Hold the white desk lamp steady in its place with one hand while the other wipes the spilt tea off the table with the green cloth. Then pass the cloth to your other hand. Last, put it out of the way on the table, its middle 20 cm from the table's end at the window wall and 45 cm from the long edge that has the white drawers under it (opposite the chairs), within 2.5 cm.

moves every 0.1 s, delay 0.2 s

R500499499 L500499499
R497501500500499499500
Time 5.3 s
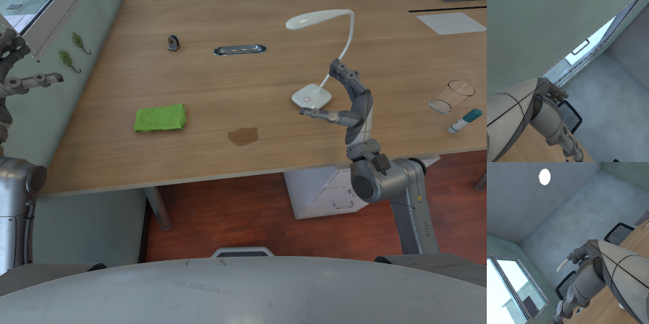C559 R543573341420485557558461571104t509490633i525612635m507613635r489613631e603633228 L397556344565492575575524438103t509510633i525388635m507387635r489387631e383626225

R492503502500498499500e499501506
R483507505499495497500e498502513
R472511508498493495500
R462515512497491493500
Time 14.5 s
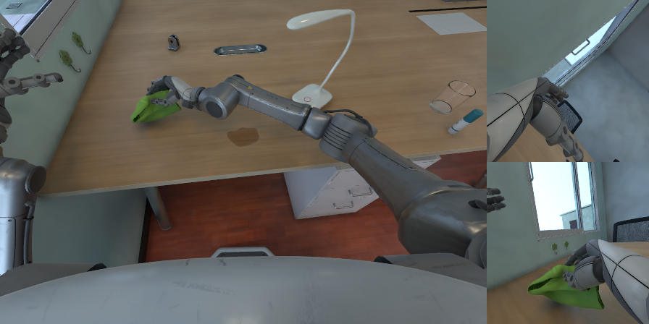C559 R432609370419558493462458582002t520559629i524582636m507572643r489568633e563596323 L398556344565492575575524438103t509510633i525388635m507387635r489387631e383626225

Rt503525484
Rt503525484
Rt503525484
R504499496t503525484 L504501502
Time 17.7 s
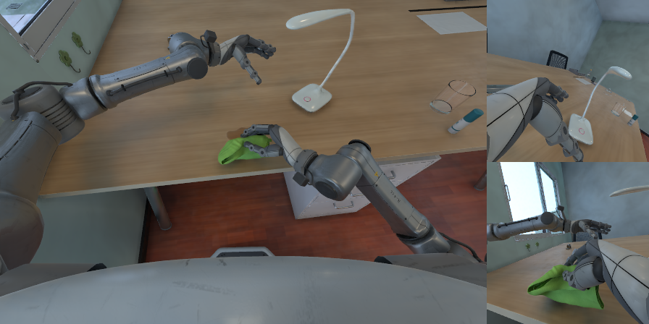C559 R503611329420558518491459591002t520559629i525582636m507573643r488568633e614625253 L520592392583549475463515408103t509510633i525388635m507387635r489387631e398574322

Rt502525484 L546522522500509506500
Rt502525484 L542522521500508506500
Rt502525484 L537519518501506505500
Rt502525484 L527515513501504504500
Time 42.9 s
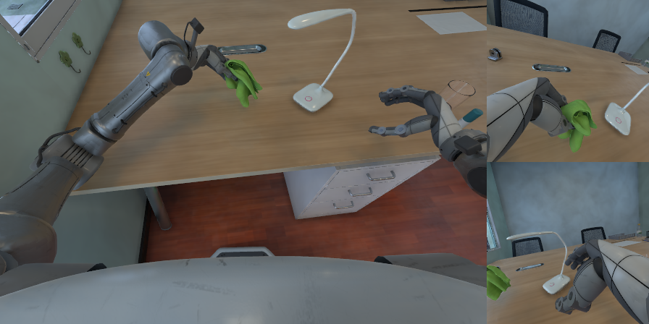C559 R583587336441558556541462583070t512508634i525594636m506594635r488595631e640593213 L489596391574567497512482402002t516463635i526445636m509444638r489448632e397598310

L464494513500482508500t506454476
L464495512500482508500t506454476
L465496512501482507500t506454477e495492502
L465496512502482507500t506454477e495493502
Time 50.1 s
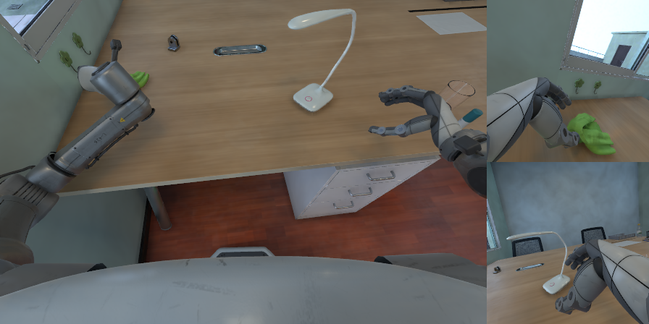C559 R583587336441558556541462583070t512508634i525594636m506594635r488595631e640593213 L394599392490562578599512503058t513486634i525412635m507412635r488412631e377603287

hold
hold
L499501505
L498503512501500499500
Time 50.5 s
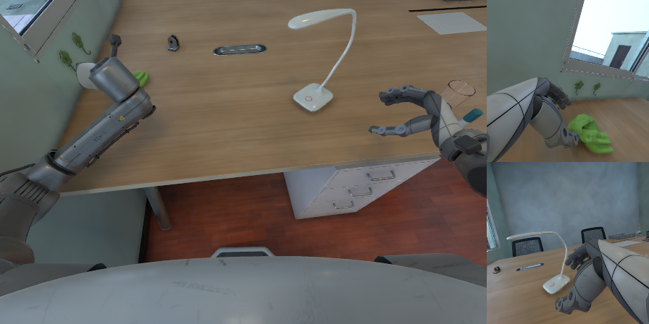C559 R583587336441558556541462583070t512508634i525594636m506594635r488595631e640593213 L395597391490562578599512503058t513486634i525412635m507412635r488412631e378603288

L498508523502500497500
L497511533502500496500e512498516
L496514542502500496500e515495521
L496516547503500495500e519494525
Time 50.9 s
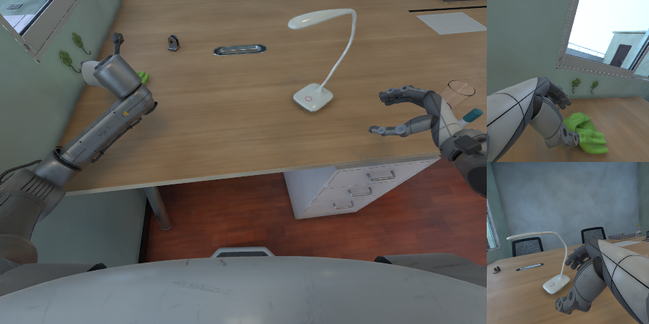C559 R583587336441558556541462583070t512508634i525594636m506594635r488595631e640593213 L394601401492561579600508503058t513486634i525412635m507412635r488412631e381603292

L496518547503500495500e521495525
L497518543502500496500e521495523
L497519532502500497500e518497518
L498520522502500498500
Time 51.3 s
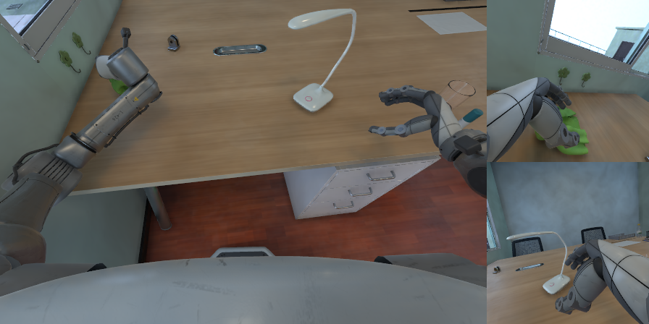C559 R583587336441558556541462583070t512508634i525594636m506594635r488595631e640593213 L393608419496559581600502504058t513486634i525412635m507412635r488412631e387601300

L499522511
L499522503
L499519499500500499500
L500514499
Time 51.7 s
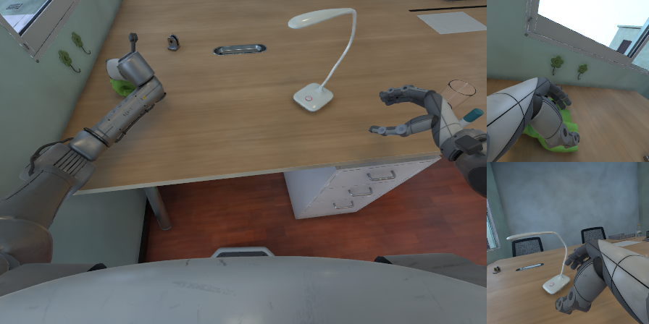C559 R583586336441558556541462583070t512508634i525594636m506594635r488595631e640593213 L393618427497558582600500504058t513486634i525412635m507412635r488412631e394602305

L502507500
L504503502
L507501504
L510500505
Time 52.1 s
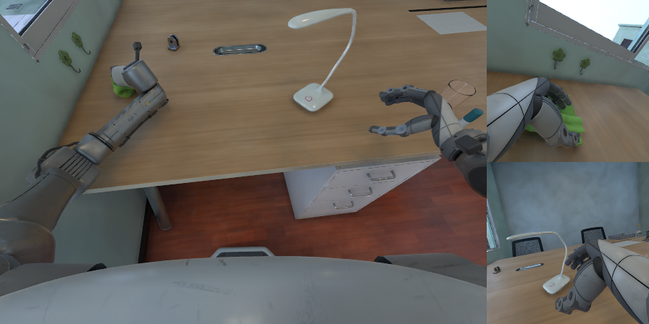C559 R583586336441558556541462583070t512508634i525594636m506594635r488595631e640593213 L393622428497558581600499504058t513486634i525412635m507412635r489411631e396603304

L510500505r500501500
L508500504
L506497502e503496505
L504493501r500502500
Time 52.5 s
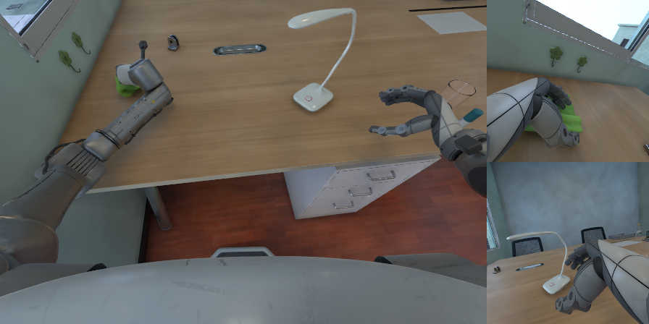C559 R583586336441558556541462583070t512508634i525594636m506594635r488595631e640593213 L397622430497558581600499504058t513486634i525412635m507412635r489411631e400603307

L501485500
L499479498r500501500
L496472492r500499500
L493470485
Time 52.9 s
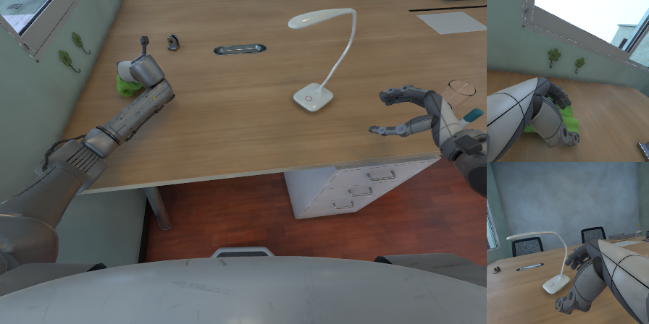C559 R583587336441558556541462583070t512508634i525594636m506594635r488595631e640593213 L399617430498558581600499504058t513486634i525412635m507412635r489413631e399601308

L489469476e478496487
L486471468e473498482
L485474465e473499479
L486480467
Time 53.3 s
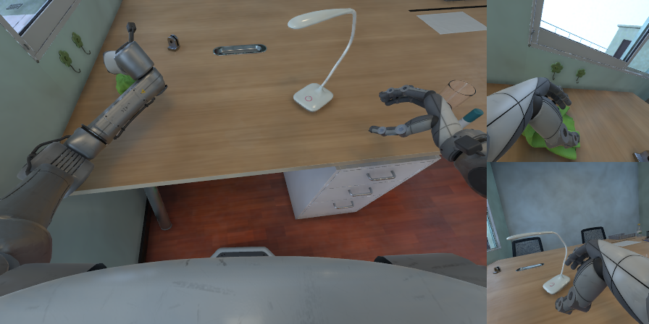C559 R583587336441558556541462583070t512508634i525594636m506594635r488595631e640593213 L394604421497558582600499504058t513486634i525412635m507412635r489412631e390600303

L489485476
L493491484
L496495492
hold
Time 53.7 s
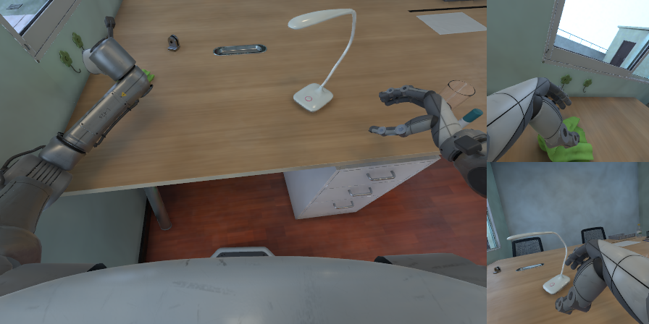C559 R583587336441558556541462583070t512508634i525594636m506594635r488595631e640593213 L390597411498558582600499504058t513486634i525412635m507412635r489412631e383600297

hold
hold
hold
hold
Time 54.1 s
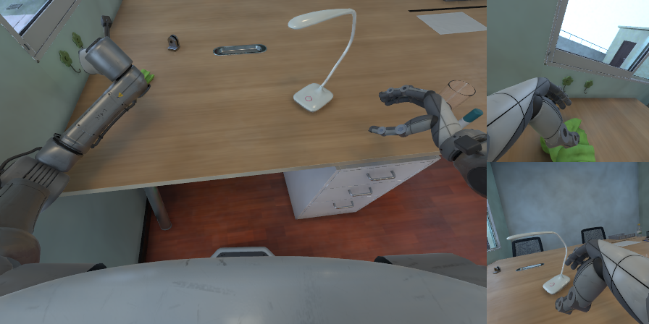C559 R583587336441558556541462583070t512508634i525594636m506594635r488595631e640593213 L390597410497558581600499504058t513486634i525412635m507412635r489412631e382600296

hold
hold
hold
hold
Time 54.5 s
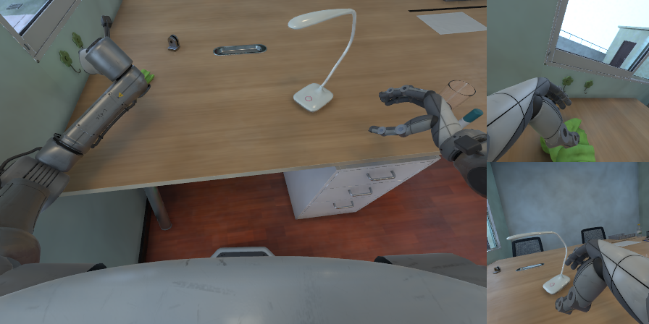C559 R583587336441558556541462583070t512508634i525594636m506594635r488595631e640593213 L390597410497558581600499504058t513486634i525412635m507412635r489412631e382600296

hold
hold
hold
hold
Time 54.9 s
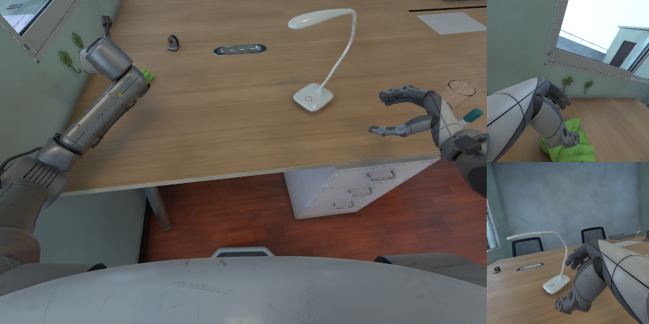C559 R583587336441558556541462583070t512508634i525594636m506594635r488595631e640593213 L390597410497558581600499504058t513486634i525412635m507412635r489412631e382600296

hold
hold
hold
hold
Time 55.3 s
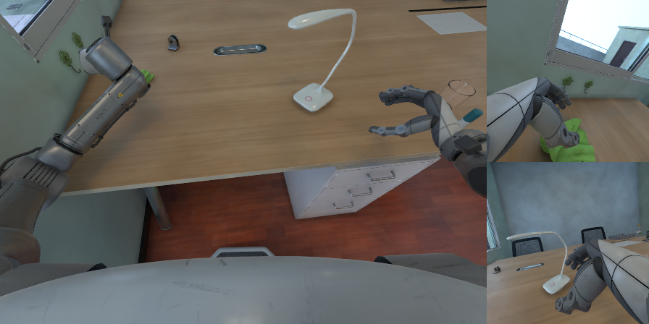C559 R583587336441558556541462583070t512508634i525594636m506594635r488595631e640593213 L390597410497558581600499504058t513486634i525412635m507412635r489412631e382600296

done
